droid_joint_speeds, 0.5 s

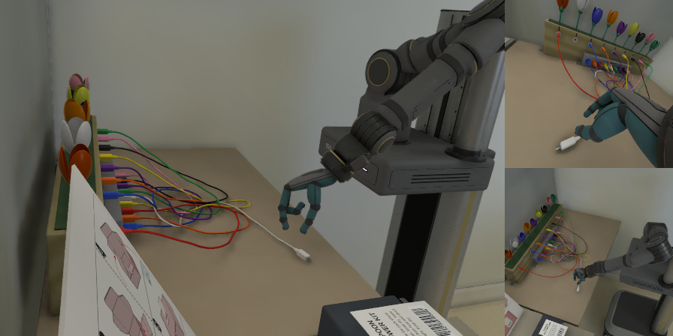R joints -104 58 -57 123 39 8 76, 397 257 58, 21 31 -93, 80 -60 -2, 10, tips 13 23 105, 13 55 106, 6 36 62. Torso joints 588. Base. Camera 740 908 413, -34 -88 -33, -94 33 10

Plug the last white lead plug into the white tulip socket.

[1.10, -0.43, 0.78, 0.23, -1.10, -0.97, -0.04, 0.88, 0.000, 0.000, 0.000, 0.000, 0.000, 0.000, 0.000, 0.000, 0.000, 0.000, 0.000, 0.000, 0.000]
